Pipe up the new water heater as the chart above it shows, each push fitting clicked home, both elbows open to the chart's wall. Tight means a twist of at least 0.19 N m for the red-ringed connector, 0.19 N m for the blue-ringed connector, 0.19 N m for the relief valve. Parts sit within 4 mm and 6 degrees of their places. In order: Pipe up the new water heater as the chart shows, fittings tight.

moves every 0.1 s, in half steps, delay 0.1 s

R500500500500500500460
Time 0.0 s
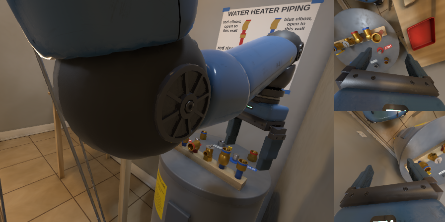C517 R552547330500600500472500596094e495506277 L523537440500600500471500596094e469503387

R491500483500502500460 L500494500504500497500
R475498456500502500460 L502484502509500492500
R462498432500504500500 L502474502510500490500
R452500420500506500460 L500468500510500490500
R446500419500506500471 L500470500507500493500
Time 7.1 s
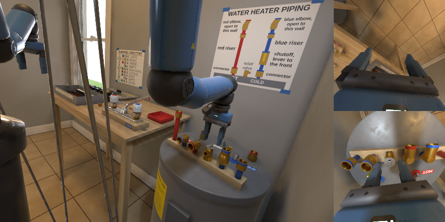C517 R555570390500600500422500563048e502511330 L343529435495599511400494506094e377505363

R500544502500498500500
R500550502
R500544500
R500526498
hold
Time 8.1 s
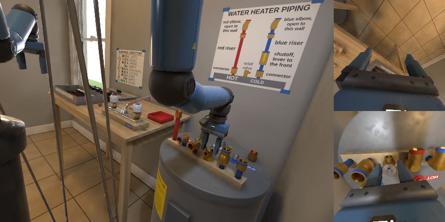C517 R555581391500600500422500562029e503511331 L343529435495599511400494506094e377505363

hold
hold
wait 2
R500476500
R502452502500498500500
R511446516500482500500
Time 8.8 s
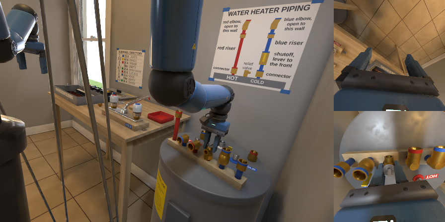C517 R555575391500600500420500561029e503511331 L344529435495599511400494506094e377505363

R523450532500464500500
R537450552500448500500
R545452565498434500500
R550452572498426500500
R551454574500422500500
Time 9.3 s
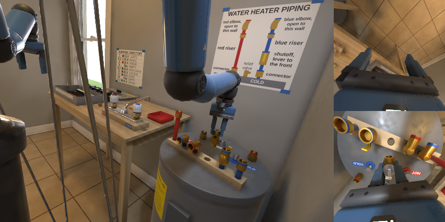C517 R565563405500600499401500515029e514508344 L344529435495599511400494506094e377505363

R550454572502420500500
R550454570502418500500
R550454572500420500500
R550456572500422498500
R551458574502424498500
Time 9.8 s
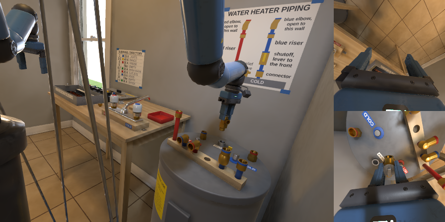C517 R578552425500600499418500442029e529497364 L343529435495599511400494506094e377505363

R550458572502430500500
R545462565500448500500
R537466556500466500500
R526476538502482500500
R514484520
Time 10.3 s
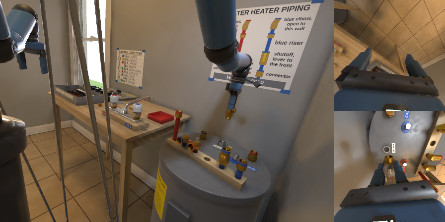C517 R590543442500600500450500413029e540481379 L344529435495599511400494506094e377505363

R505494507
R502496502
hold
hold
hold
R500506500e500506502 L500506500e500508500
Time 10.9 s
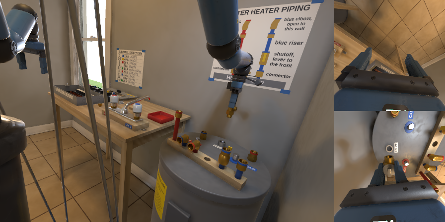C517 R590542443500600500450500413029e541479380 L344529435495599511400494506094e377505363

R500518500e500518502 L500520498e500520500
R498530498e500534500 L500534498e500534500
R498542498e500540500 L500544500e500540498
R500550500e500538502 L500550500e502542498
R500544500e500538502 L500546500e502542498
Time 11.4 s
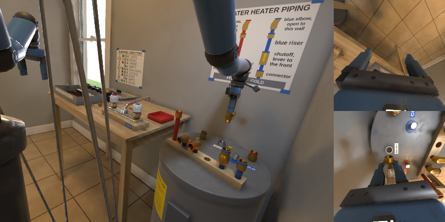C517 R590554443500600500450500413029e541488380 L344540435495599511400494506094e377513362

R500536500e500540502 L500540500e500540500
R500536500e500540500 L498536498e500540500
R500536500e500540502 L498536498e500540500
R500538498e500540500 L500540500e500540500
R500536500e500540500 L500540500e500540500
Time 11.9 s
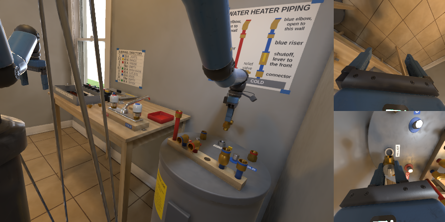C517 R590564443500600500450500413029e541499380 L344550435495599511400494506094e377524362

R500536500e500540500 L500538498e500540500
R500536500e500540502 L500538498e500540500
R500538498e500540500 L500538500e500540500
R500532498e500540500 L500532500e498538502
R500518500e500534500 L500520500e497532505
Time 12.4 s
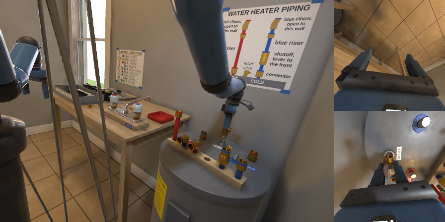C517 R590574443500600500450500413029e541510380 L344561435495599511400494506094e377535362

hold
hold
hold
hold
hold
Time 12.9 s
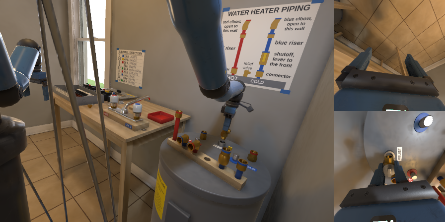C517 R590575443500600500450500413029e541512380 L344561435495599511400494506094e377537363

R498512498
R498522498
R498520498
R500514500
R500512500
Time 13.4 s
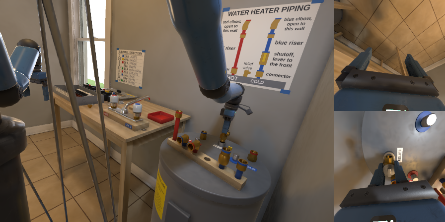C517 R590579443500600500450500413029e541512380 L344562435495599511400494506094e377537363

R500512500
R500512500
R500510500500508500500
R500506500500546498500
R500506498500588500500
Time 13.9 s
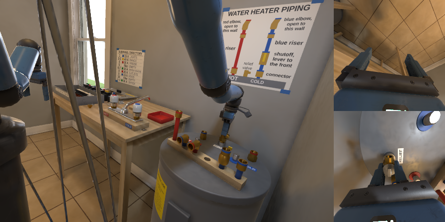C517 R590582443500600500438500422029e542510381 L344562435495599511400494506094e377537363

R500506498500608500500
R498506498500614500500 L500500500
R498506498500614500500
R498506498500614500500
R498506498500614500500
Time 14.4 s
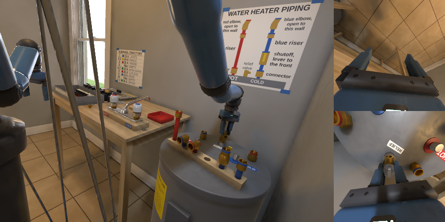C517 R590582443500600500401500514029e542510381 L343562435495599511400494506094e377537363

R498506498500614500500
R498504498500614500500
R498504498500614500500
R498504498500614500500
R498504498500612498500
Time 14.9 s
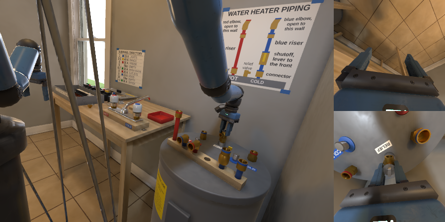C517 R590582443500600500465500594029e542510381 L344562435495599511400494506094e377537363

R498504498500614498500
R498504498500614500500
R498504498500614500500
R498504498500614500500
R498504500500612500500
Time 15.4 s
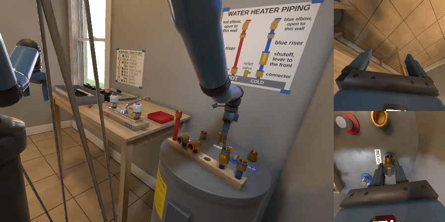C517 R590582443500600500565500576029e542510381 L343562435495599511400494506094e377537363

R498504500500612500500
R498504500500614500500
R500504498500614500500
R500504498500614500500
R500506498500606500534
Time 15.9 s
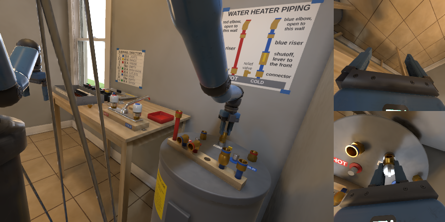C517 R590582443500600500598500481029e542510381 L343562435495599511400494506094e377537363

R500506500500566500500
R500506500500524500500
hold
R500502500
hold
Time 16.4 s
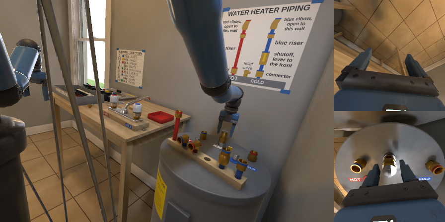C517 R590583443500600499588500453063e542510381 L344562435495599511400494506094e377537363

hold
hold
hold
R500498500500454500500
R500496500500406500500
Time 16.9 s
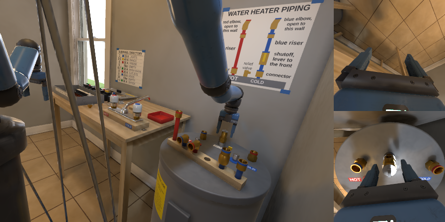C517 R590583443500600500594500465063e542510381 L343562435495599511400494506094e377537363

R500496500500388500500
R498498498500388500500
R498500498500388500500
R500500500500388500500
R502498500500388500500
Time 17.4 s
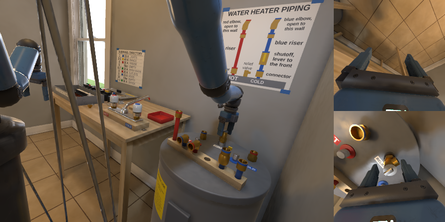C517 R590582443500600500576500565063e541511381 L343562435495599511400494506094e377537363

R500498500500388500500
R500500500500388500500
R500500500500388500500
R500498500498388500500
R500498500498388500500
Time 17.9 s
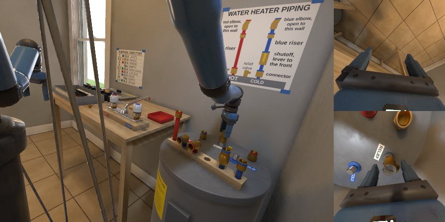C517 R590582443500600499470501595063e541511381 L343562435495599511400494506094e377537363

R500500500500388502500
R500500498500388502500
R500500498500388500500
R500500498500388500500
R500498500500388500500
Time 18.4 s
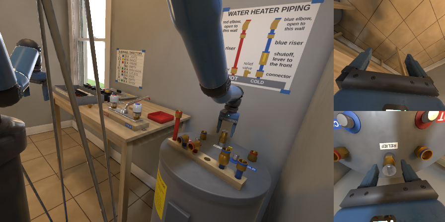C517 R590582443500600500405500531063e541511381 L343562435495599511400494506094e377537363

R500498500500388500500
R500500500500388500500
R500500500500388500500
R500498500500388500500
R500498500500388500500
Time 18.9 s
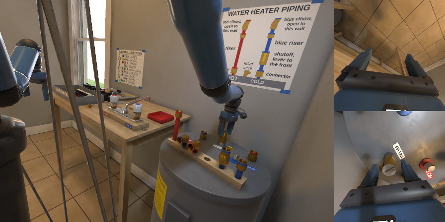C517 R590582443500600500427500432063e542511381 L343562435495599511400494506094e377537363

R500500500500388500500
R500500500500388500500
R500500500500388500500
R500500500500388500500
R500500500500388500500
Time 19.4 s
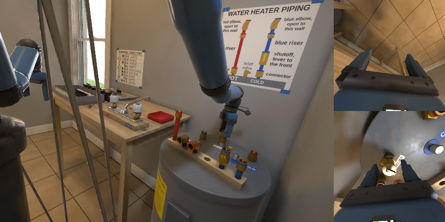C517 R590582443500600500524500403063e542510381 L343562435495599511400494506094e377537363

R500498498500396500460
R500498498500434500460
R500500500500476500460
R500500500500498500461
hold
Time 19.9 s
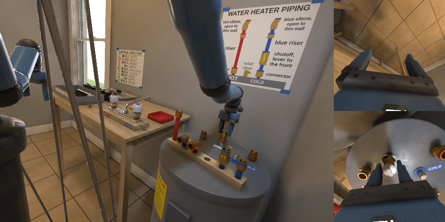C517 R590582443500600500568500426029e541511381 L343562435495599511400494506094e377537363

hold
R500500500500500500500
hold
hold
R500500500500548500500
R500500500500594500500
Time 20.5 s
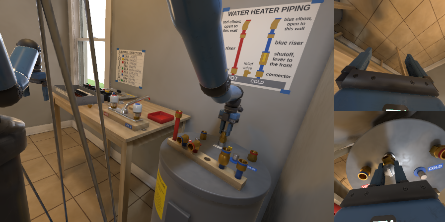C517 R590582443500600500564500423029e542510381 L343562435495599511400494506094e377537363

R500500500500610500500
R500500500500612500500
R500500498500612500500
R500500498500612500500
R500500498500614498500
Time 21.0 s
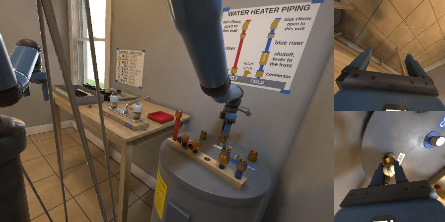C517 R590582443500600500457499410029e542510381 L343562435495599511400494506094e377537363

R500500498500614498500
R500500498500612500500
R500500498500612500500
R500500498500612498500
R500500498500612498500
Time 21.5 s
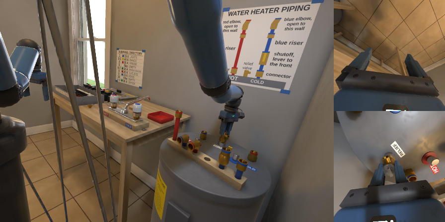C517 R590582443500600500400500494029e542510381 L343562435495599511400494506094e377537363

R500500498500612498500
R500500498500612498500
R500500498500612498500
R498500498500614498500
R498500498500614498500
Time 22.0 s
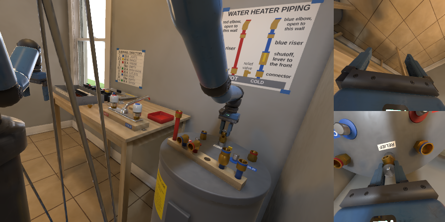C517 R590583443500600500438500578029e542510381 L344562435495599511400494506094e377537363

R498500498500612498500
R498500498498612500500
R498500498498612500500
R498500498500612500500
R498500498500612500500
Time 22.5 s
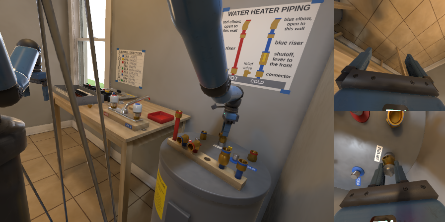C517 R590583443500600500548500588029e542511381 L344562435495599511400494506094e377537363

R498500498500612500500
R498500498500612500500
R498500500500612500500
R498500500500612500500
R498500500500614500500
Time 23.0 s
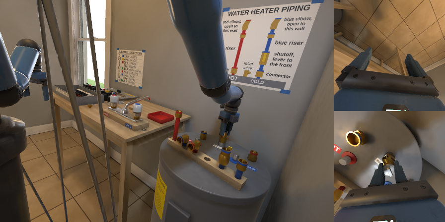C517 R590583443500600500599500512029e542511381 L344562435495599511400494506094e377537363

R498500500500606500534
R500500500500564500500
R500498500500522500500
hold
hold
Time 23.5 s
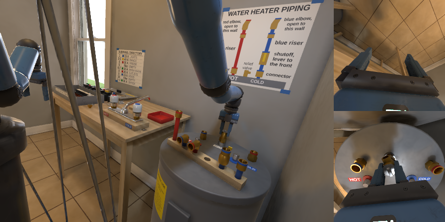C517 R590583443500600500588500453039e542511381 L343562435495599511400494506094e377537363

hold
hold
R500500498
R500500498500492500500
R500500500500452500500
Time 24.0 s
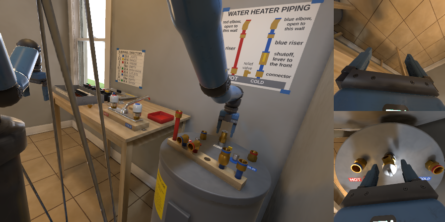C517 R590583443500600500588500453063e541511381 L343562435495599511400494506094e377537363

R500498500500408500500
R500498500500388500500
R500500500500386500500
R500500500500386500500
R500500500500386500500
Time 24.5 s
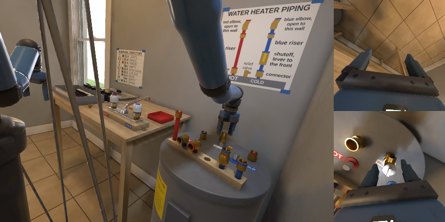C517 R590583443500600500592500539063e541511381 L343562435495599511400494506094e377537363

R500500500498384500500
R500498500498384500500
R500498500500386500500
R500500498500386502500
R500500498500386502500
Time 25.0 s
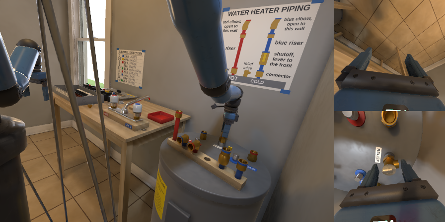C517 R590583443500600500497500600063e542511381 L343562435495599511400494506094e377537363

R500498500500386500500
R500500500500384500500
R500500500500384500500
R500498500500386500500
R500500498500394500460
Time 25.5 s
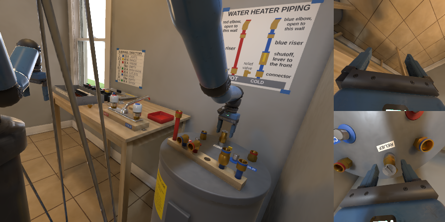C517 R590583443500600500415500553063e542511381 L343562435495599511400494506094e377537363

R500500500500434500460
R500500500500476500460
R500498500500496500464
hold
hold
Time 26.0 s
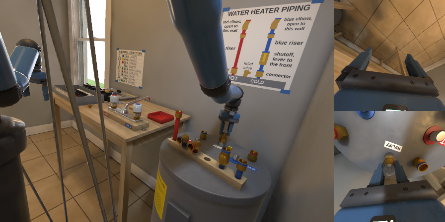C517 R590583443500600500401500515029e542511381 L344562435495599511400494506094e377537363

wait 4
R498498500
hold
hold
R498498500500548500500
R498498500500596500500
R498498500500614500500
R498498500500616500500
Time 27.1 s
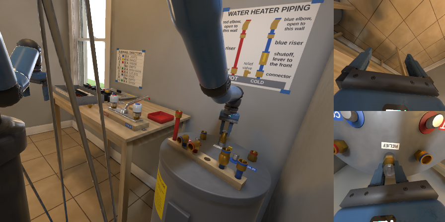C517 R590583443500600500418500558029e541511381 L344562435495599511400494506094e377537363

R498498500500616500500
R498498498500614500500
R498498498500614500500
R498498498500616500500
R498498500500616500500
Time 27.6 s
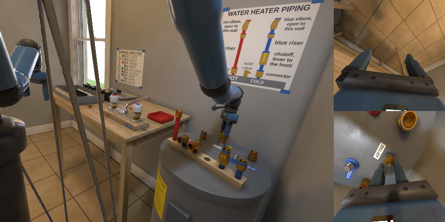C517 R590583443500600500513500599029e541511381 L344562435495599511400494506094e377537363

R498498498500616500500
R498498498500614500500
R498498498500614500500
R498498498500616500500
R498498498500616500500
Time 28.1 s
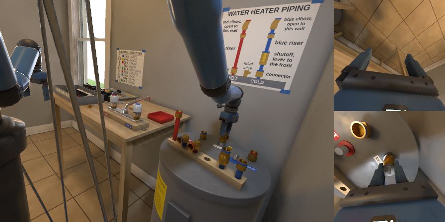C517 R590583443500600500594500535029e542511381 L344562435495599511400494506094e377537363

R498498498500616500500
R498498498500608500534
R498498498500566500500
R498498498500524500500
hold
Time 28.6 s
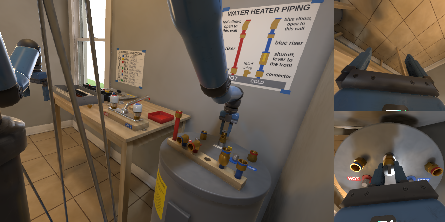C517 R590583443500600500588500453029e542511381 L344562435495599511400494506094e377537363

hold
hold
R500500500
hold
R500500500500492500500
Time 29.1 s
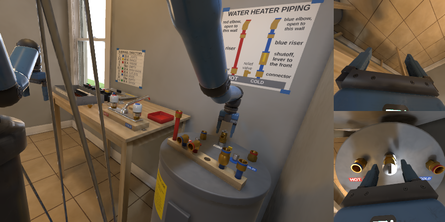C517 R590583443500600500588500452063e541511381 L343562435495599511400494506094e377537363

R500498500500452500500
R500498500500410500500
R500498500500392500500
R500500500500388500500
R500500500500388500500
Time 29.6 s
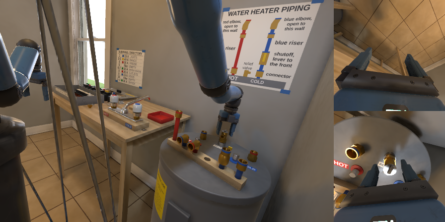C517 R590583443500600500599500517063e541511381 L343562435495599511400494506094e377537363

R500500500500388500500
R500498498500388500500
R500498498500388500500
R500500500500388500500
R500500500500388500500
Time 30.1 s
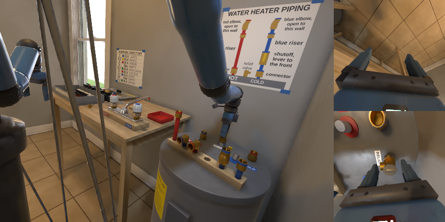C517 R590583443500600500533500594063e541511381 L343562435495599511400494506094e377537363

R500500500498388500500
R500500500498388500500
R500498500500388500500
R500498498500388500500
R500500498500388500500
